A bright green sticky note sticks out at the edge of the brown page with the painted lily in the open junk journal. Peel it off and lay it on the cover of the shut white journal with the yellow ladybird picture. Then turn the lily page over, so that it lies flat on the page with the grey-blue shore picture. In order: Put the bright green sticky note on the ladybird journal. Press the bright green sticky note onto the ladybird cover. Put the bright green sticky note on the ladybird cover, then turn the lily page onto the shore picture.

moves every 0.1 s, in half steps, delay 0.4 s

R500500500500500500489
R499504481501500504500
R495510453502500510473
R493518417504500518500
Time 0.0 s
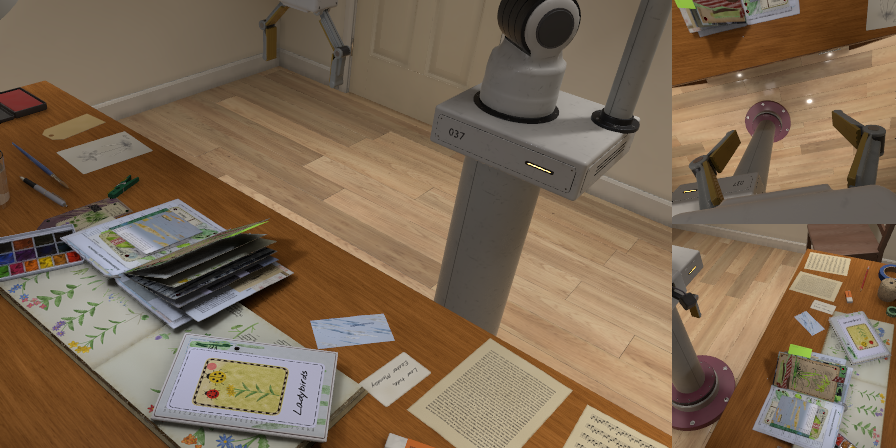C534 R493611527500600500423500563144

R490522386506498523477
R489526367507498530500
R490526357507498531482
R490528352505498532500
R489528350505500532482
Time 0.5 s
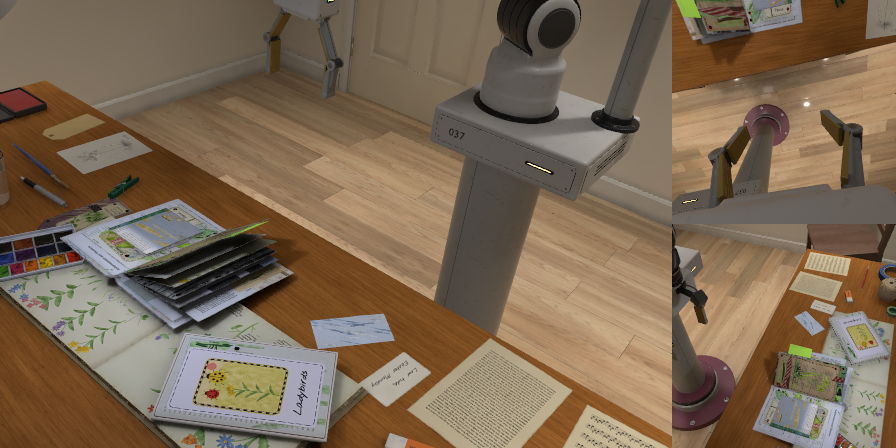C534 R492613520495600502423495563113

R489528350505498532500
R489528350505498532481
R489528350505498532500
R489528350505498532481
R489528350505498532500
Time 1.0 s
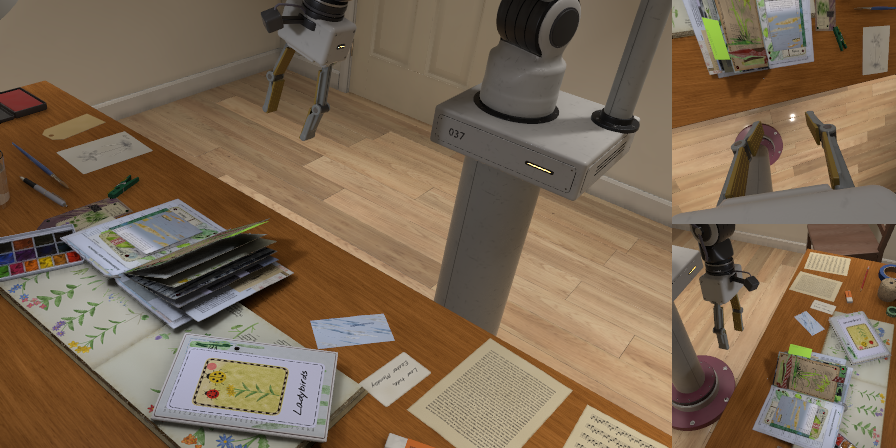C534 R490618493475597507425476562070

R488528351505498532487
R489526361505498532500
R490524376504498528500
R493518407502500523500
R496510442
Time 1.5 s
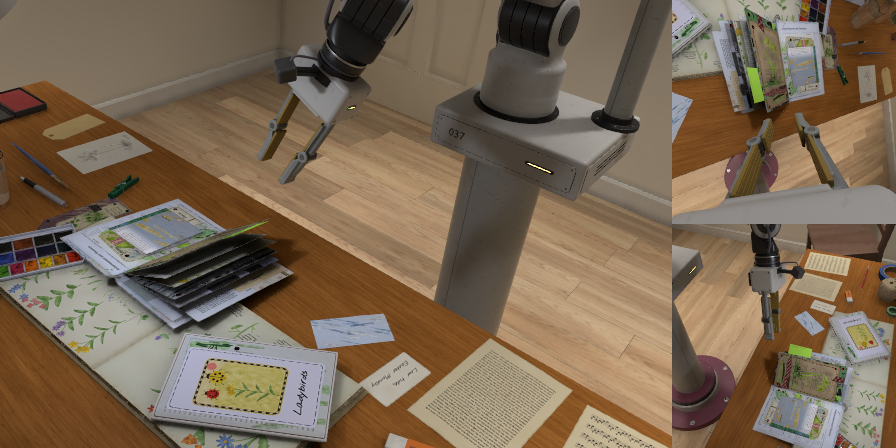C534 R488623465456589511431459560034

hold
hold
hold
R500500500500498500500
hold
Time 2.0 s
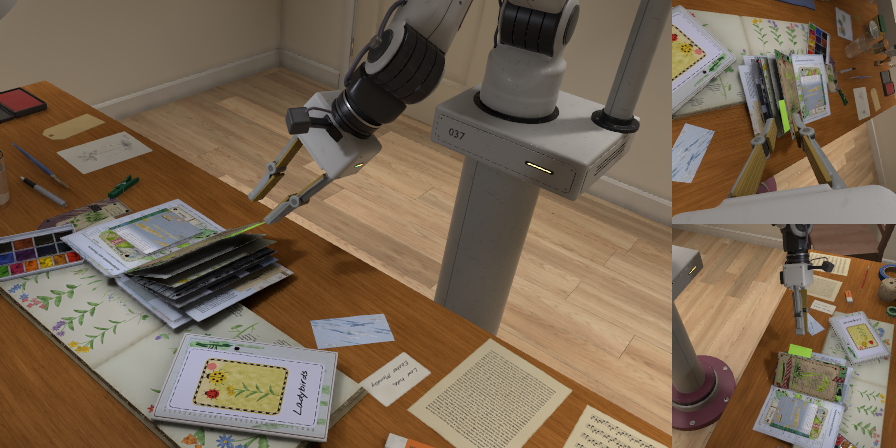C534 R487627445443581513438447559027

hold
R498504501
R492522507
R486542514
R478554521
R472556523
R469548524
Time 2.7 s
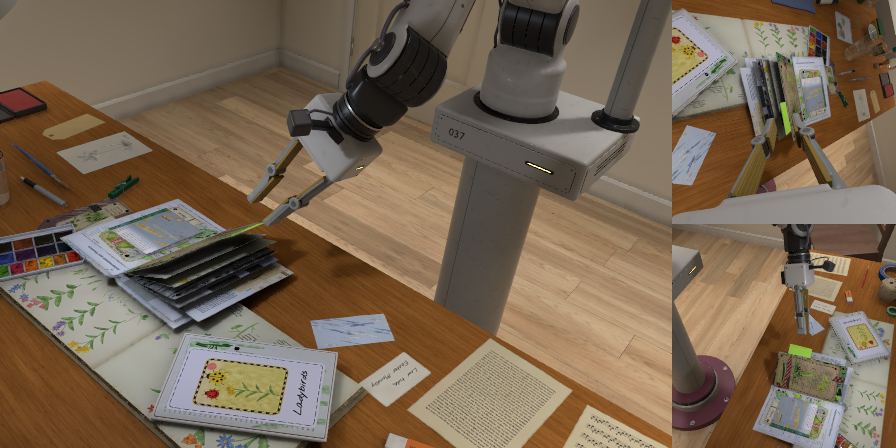C534 R486627445443581513438447558027

R469540524
R477526519
hold
hold
R498502501500500500472
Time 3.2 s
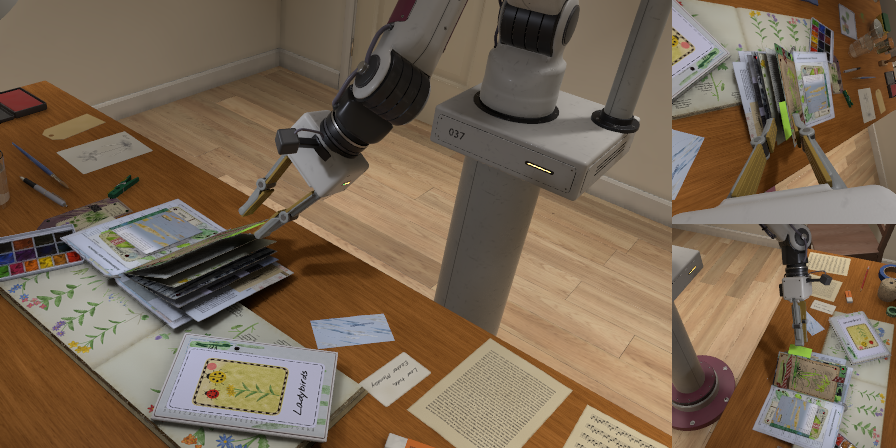C534 R483636448443581513438447558027

hold
hold
hold
hold
hold
hold
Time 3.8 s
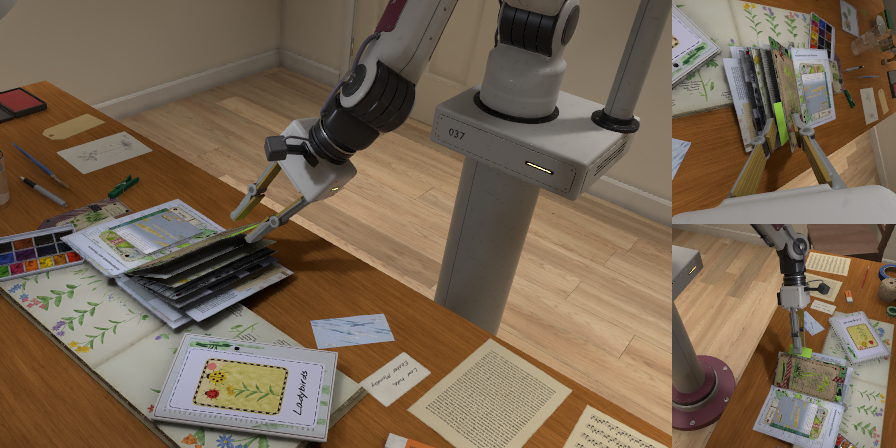C534 R480639450443581513438447558027

hold
R498504501497500499500
R496506501497500497500
R490502508493498492500
R485498512491498486500
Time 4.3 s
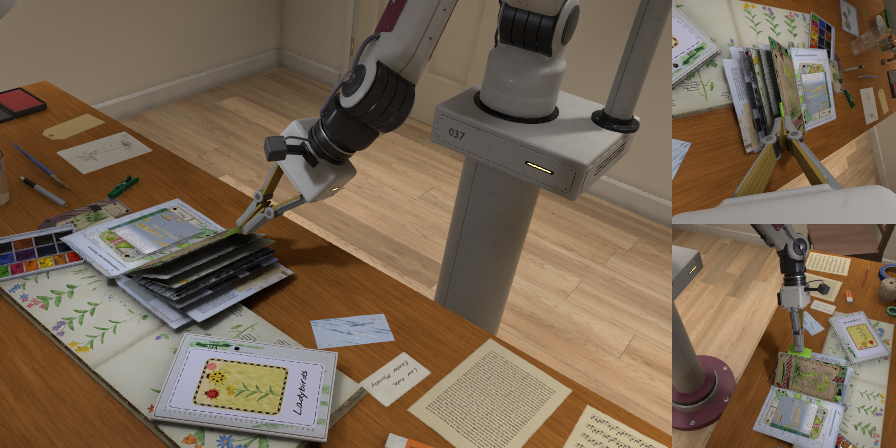C534 R480639450443581513438447558000

R482494515483496478500
R486494514477496472500
R485496512473496467500
R489496510470494466500
R488496507470494466500
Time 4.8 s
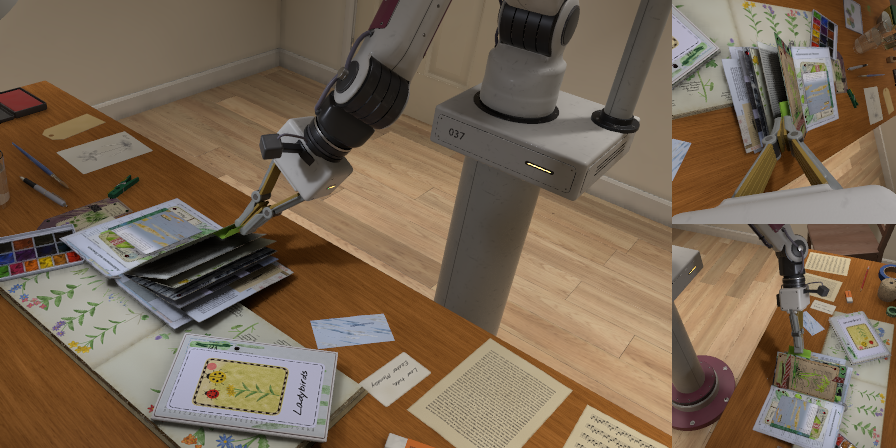C534 R479640451445583511437451559000

R488496507469494467500
R489496506470494466500
R489496506468494465500
R491498505470494464500
R491498503467494463500
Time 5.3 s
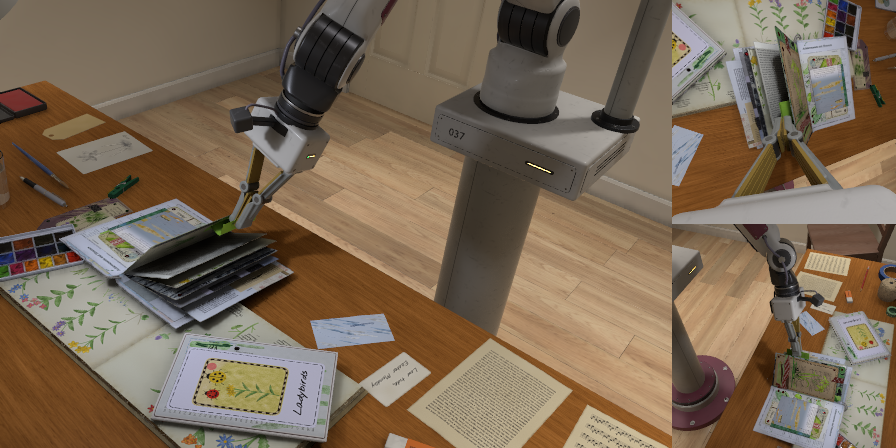C534 R476639454463593496427474564000

R491498503468494465500
R491500503468494465500
R494500502474494471500
R496498501482496481500
hold
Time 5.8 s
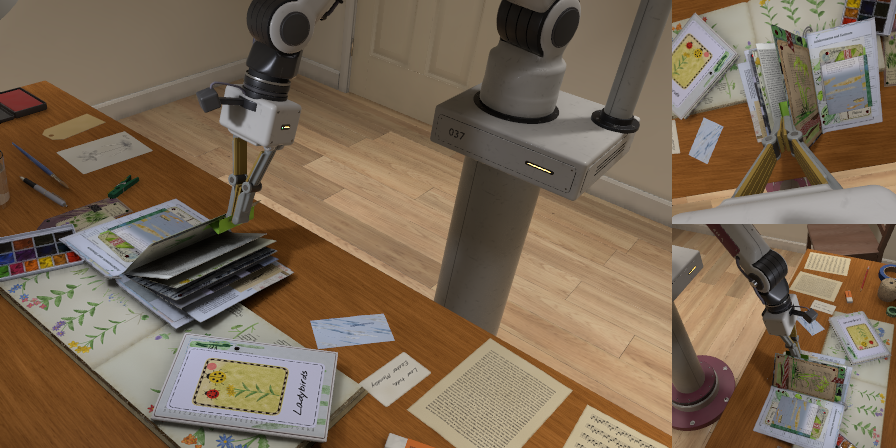C534 R474638455485596477423503564000

hold
hold
hold
R503498497
R515480490499502498500
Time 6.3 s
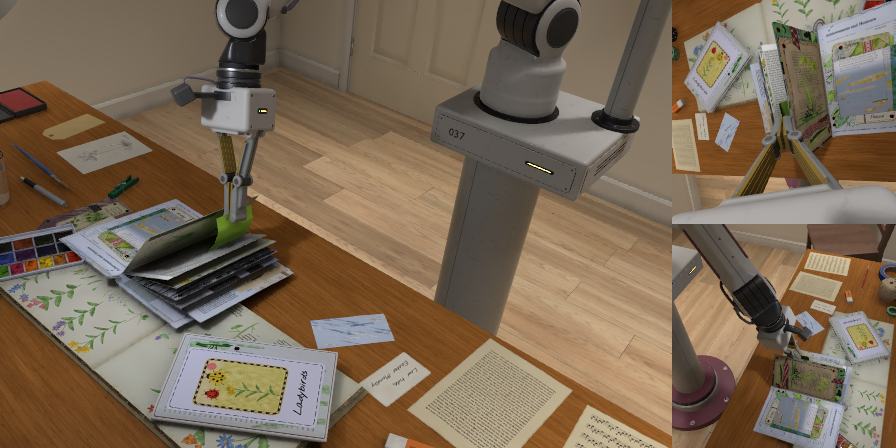C534 R473638456502593463423525559000

R532460477499504496500
R547440461496508495500
R556436443495512491500
R550452415491516488500
R538472390490520485500
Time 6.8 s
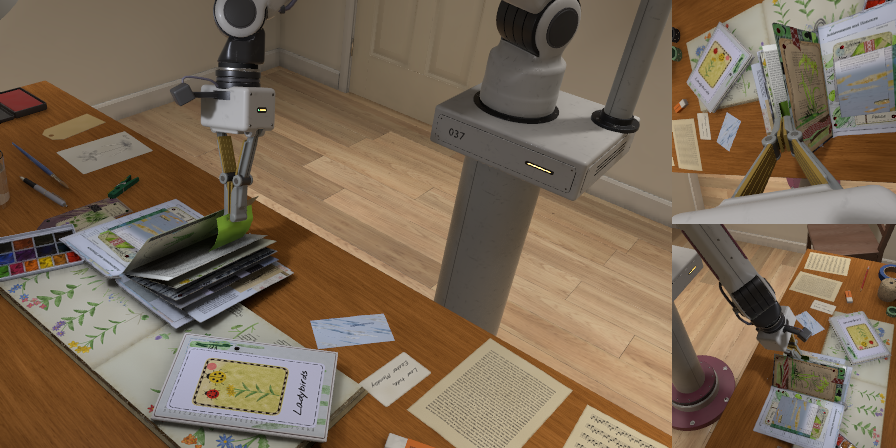C534 R474638455502592462424526559000

R522496370487522481500
R513512361487522481500
R507522357486524480500
R504526356485524482500
R504528356485526482500
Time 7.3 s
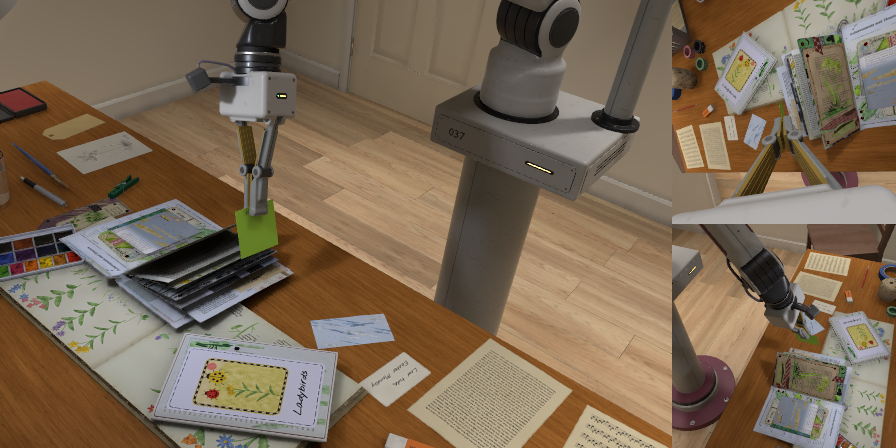C534 R482628444504591459430532564000

R504528356485524482500
R505528357485526482500
R502530363485524482500
R501538389486520486500
R498548420490514489500
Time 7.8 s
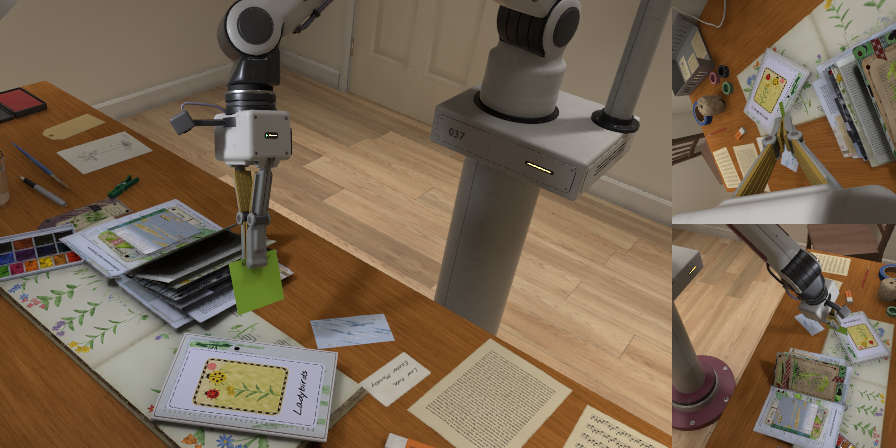C534 R484631417508587451445545571000

R495554459
R493554488497506497536
R494540502
R495522504498502501500
hold
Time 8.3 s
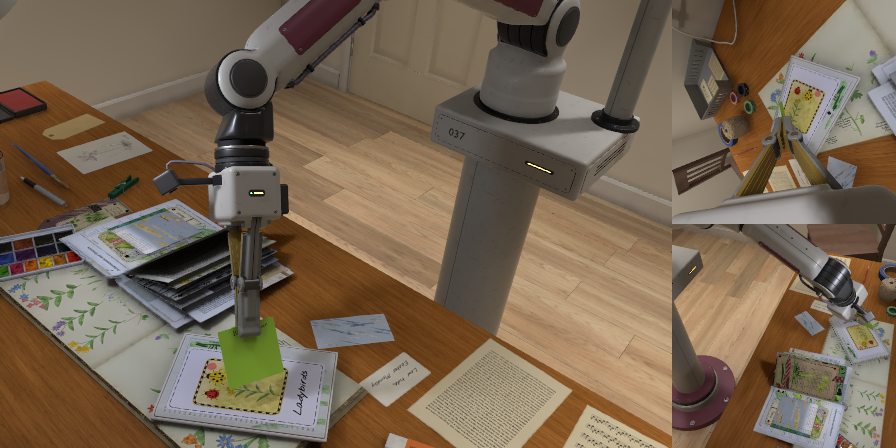C534 R485637394510582443461556573000

hold
hold
R500502500501500502500
R500508500509502512500
R502514499519504523500
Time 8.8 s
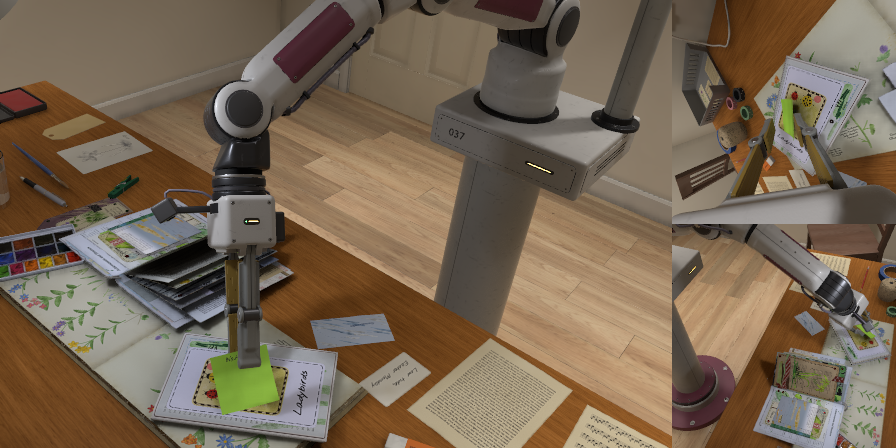C534 R484644392510581442464557573042

R501518497527504533500
R503520497532506539500
R501520497532506541500
R503518497531506544500
R501516497531506544500
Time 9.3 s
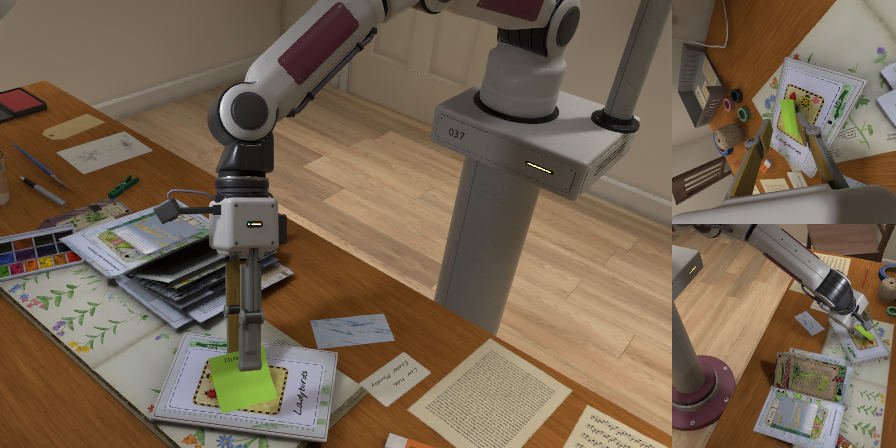C534 R484646392506583444462554575042

R501514497533506543500
R501512497534506545500
R499512498533508543500
R499514498528506541500
R498516501523506534511
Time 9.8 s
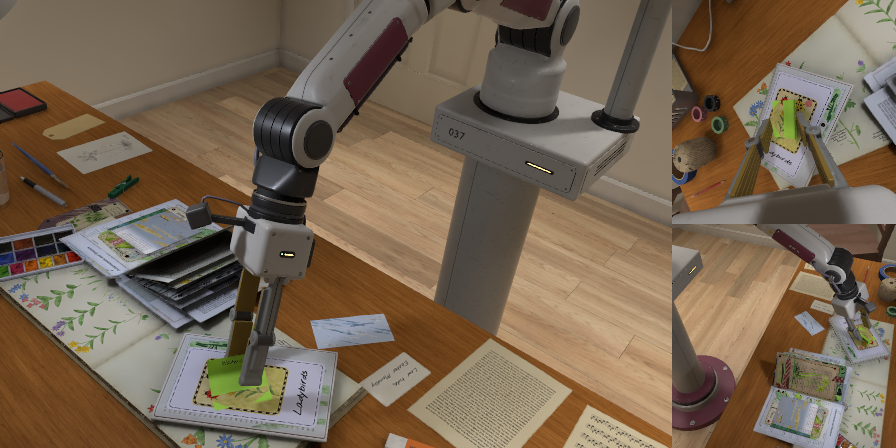C534 R485649392482591462454527585042

R496516506515504524500
R493508511509502514522
R491508516
R493508515503502501517
R495506515
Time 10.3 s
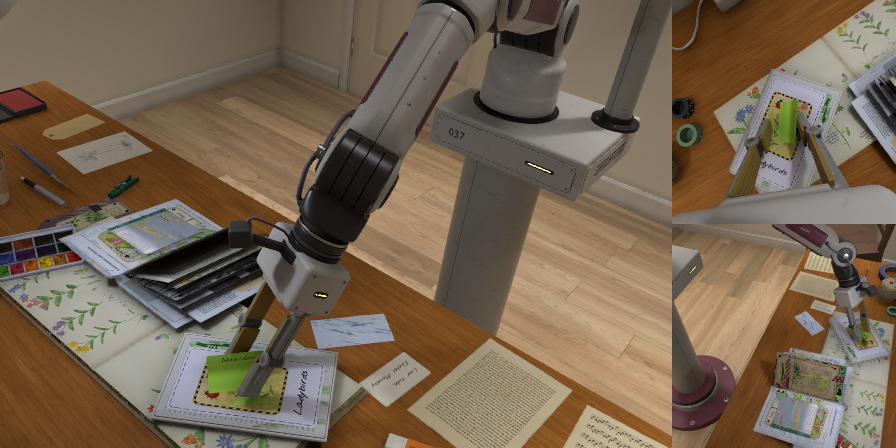C534 R485652392457588480454497589042

R497506510
R498506507502500499500
hold
hold
hold
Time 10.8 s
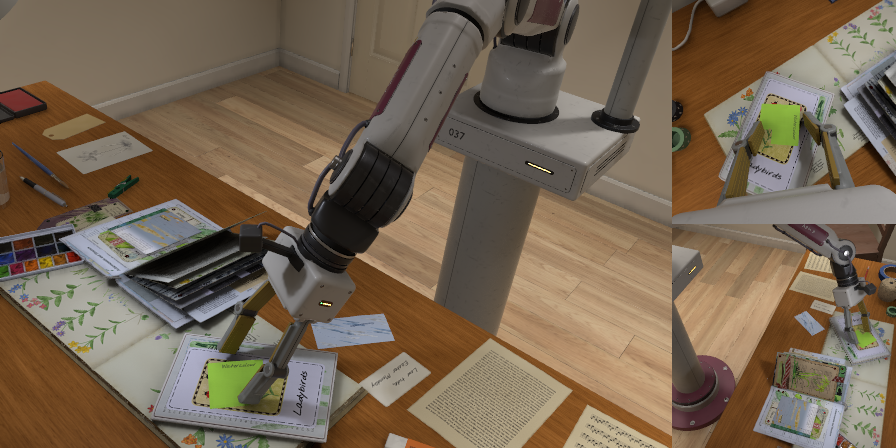C534 R484652393452586484455492589071

R498484505
R496460512506498500489
R491436533512490498500
R484422561518482498482
R480430597522478496500
